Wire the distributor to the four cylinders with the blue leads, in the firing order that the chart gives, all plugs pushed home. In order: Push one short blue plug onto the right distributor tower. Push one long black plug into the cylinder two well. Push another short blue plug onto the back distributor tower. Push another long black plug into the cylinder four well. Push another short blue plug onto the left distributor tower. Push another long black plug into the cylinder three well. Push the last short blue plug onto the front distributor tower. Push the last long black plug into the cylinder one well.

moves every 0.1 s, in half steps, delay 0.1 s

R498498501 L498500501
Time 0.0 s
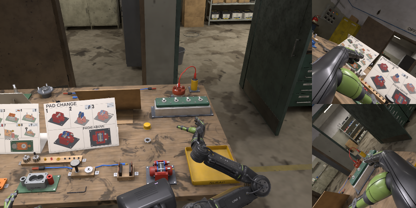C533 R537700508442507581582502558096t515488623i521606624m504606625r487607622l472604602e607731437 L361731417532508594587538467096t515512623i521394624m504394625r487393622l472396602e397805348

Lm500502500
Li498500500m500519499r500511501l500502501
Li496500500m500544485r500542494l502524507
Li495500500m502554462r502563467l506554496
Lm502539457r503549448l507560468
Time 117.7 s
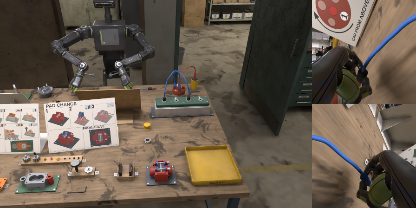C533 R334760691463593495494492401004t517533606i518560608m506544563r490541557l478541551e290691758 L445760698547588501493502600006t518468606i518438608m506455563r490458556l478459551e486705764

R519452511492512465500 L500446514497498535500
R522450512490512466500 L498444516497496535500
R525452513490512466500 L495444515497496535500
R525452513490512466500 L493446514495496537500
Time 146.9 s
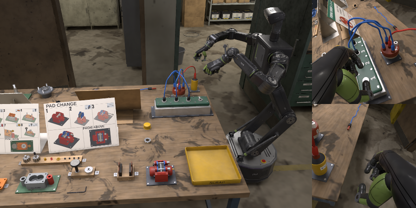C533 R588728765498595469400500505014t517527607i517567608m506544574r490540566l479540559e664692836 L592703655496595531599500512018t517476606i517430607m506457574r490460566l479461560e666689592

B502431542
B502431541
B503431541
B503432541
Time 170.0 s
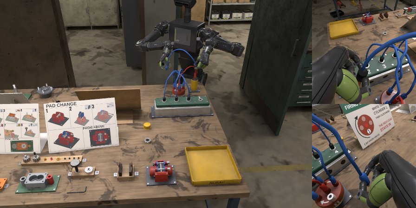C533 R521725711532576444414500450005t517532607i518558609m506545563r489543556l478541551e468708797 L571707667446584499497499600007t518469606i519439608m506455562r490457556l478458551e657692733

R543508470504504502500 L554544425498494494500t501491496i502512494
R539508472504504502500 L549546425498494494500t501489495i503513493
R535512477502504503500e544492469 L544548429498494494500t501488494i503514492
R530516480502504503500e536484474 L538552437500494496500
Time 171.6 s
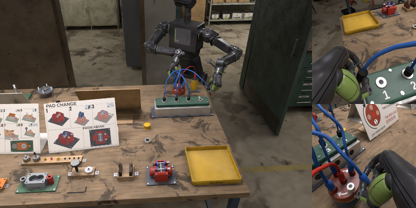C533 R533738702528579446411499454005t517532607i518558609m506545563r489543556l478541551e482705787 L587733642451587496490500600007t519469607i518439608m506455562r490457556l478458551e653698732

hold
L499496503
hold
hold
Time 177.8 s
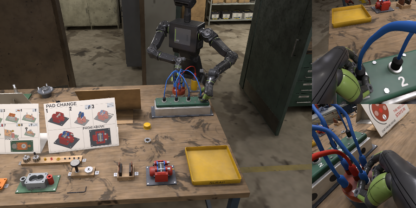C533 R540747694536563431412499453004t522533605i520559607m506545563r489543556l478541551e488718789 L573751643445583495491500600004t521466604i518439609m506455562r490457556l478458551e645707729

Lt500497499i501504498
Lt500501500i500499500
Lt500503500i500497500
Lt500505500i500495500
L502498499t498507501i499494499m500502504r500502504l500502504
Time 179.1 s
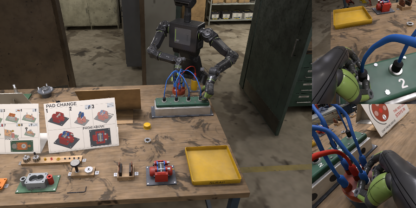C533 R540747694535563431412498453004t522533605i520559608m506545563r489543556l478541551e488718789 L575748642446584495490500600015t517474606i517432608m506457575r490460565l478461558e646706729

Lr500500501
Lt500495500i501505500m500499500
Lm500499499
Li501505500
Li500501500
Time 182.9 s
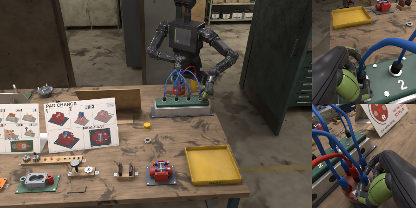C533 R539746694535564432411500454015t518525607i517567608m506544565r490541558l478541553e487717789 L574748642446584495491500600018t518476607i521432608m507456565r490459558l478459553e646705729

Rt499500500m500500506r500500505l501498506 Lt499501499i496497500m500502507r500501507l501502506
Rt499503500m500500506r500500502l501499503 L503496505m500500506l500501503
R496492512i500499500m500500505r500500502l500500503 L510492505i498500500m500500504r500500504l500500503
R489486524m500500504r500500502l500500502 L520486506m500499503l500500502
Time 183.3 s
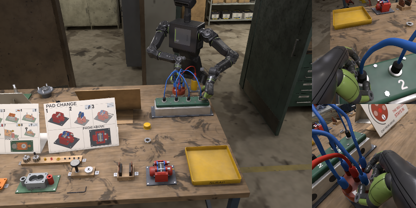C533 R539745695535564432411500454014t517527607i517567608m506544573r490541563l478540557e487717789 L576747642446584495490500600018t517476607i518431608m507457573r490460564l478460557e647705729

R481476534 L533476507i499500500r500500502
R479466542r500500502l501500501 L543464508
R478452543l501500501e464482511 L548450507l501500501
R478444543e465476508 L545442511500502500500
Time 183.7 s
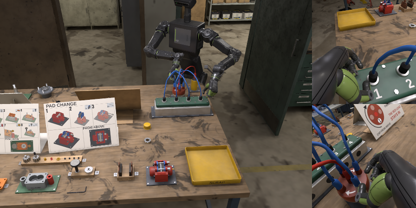C533 R535738703535564432411500454013t517527607i517567608m506544574r490541565l479540559e479715792 L584741643446584495490500600018t517476607i517431608m507456574r490460566l479461559e653700732

R478442540r500499501l500499501e468476509 L542440521500508500500
R480446539e472480508 L538444533500514500500
R481454536e475482509 L534454549500522500500
R482466535e476486511 L531466563500530500500
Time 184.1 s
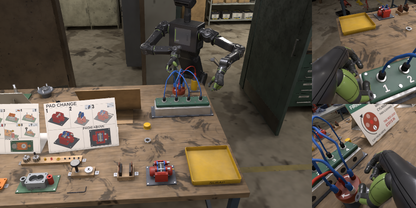C533 R530726712535564432411500454013t517527607i517567608m506544574r490540566l478539560e472711795 L593729651446584502503500600018t517476607i517431608m507456574r490460566l479461559e662693738

R485476529 L525474557500528500500
R490484521 L517484544500522500500
R495492510 L506492524
R498496504 L501496509500504500500
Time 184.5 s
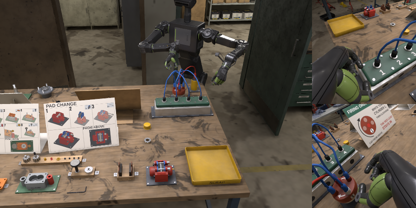C533 R528724715535564432411499454014t517527607i517567608m506544574r490540566l478539560e469710797 L596726659446584508516500599018t517476607i517431608m507456574r490460566l479461559e668688743

hold
hold
hold
hold
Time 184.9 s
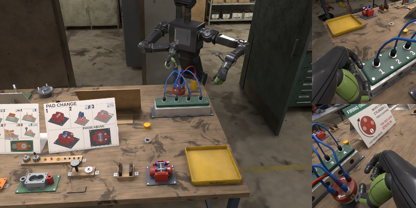C533 R528724715535564432411500454014t517527607i517567608m506544574r490540566l478539560e469710797 L596726659446584509517500599018t517476607i517431608m507456574r490460566l479461559e668688743

hold
L500498504
hold
hold
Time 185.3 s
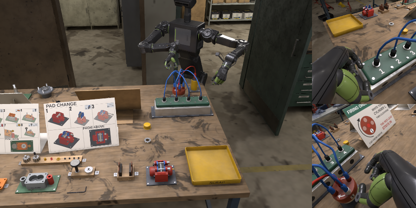C533 R528724715535564432411500454014t517527607i517567608m506544574r490540566l478539560e469710797 L596726659446584509516500599018t517476607i517431608m507456574r490460566l479461559e668688743

hold
hold
hold
hold
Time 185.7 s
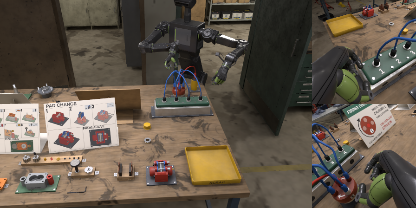C533 R528724715535564432411500454014t517527607i517567608m506544574r490540566l478539560e469710797 L596726659446584509516500599018t517476607i517431608m507456574r490460566l479461559e668688743

done
